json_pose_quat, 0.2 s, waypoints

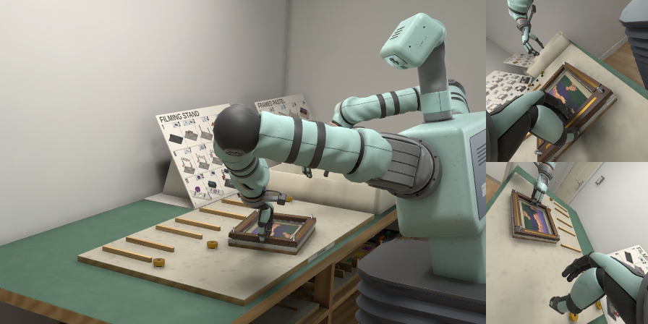R 475 -292 130, 0 0 -100, 66 75 0, 38, tips 13 14 104, 18 64 106, 4 65 105. L 436 95 49, 0 -2 -100, -23 97 -1, 16, tips 13 -26 104, 18 -54 105, 3 -55 105. Base. Camera -304 1499 560, 49 -85 -20, -86 -50 4
{"right": {"position": [0.475, -0.292, 0.130], "rotation": [0.000, -0.355, -0.935, -0.001], "gripper": 0.038, "thumb": [0.013, 0.014, 0.104], "index": [0.018, 0.064, 0.106], "middle": [0.004, 0.065, 0.105]}, "left": {"position": [0.436, 0.095, 0.049], "rotation": [0.002, 0.117, -0.993, 0.008], "gripper": 0.016, "thumb": [0.013, -0.026, 0.104], "index": [0.018, -0.054, 0.105], "middle": [0.003, -0.055, 0.105]}, "base": [0.000, 0.000, 0.000]}

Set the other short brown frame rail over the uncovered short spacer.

{"right": {"position": [0.518, -0.293, 0.123], "rotation": [0.001, -0.394, -0.919, -0.001], "gripper": 0.032, "thumb": [0.012, 0.017, 0.105], "index": [0.018, 0.061, 0.106], "middle": [0.004, 0.062, 0.105]}, "left": {"position": [0.436, 0.096, 0.049], "rotation": [0.003, 0.118, -0.993, 0.007], "gripper": 0.018, "thumb": [0.013, -0.025, 0.104], "index": [0.018, -0.055, 0.105], "middle": [0.003, -0.056, 0.105]}}
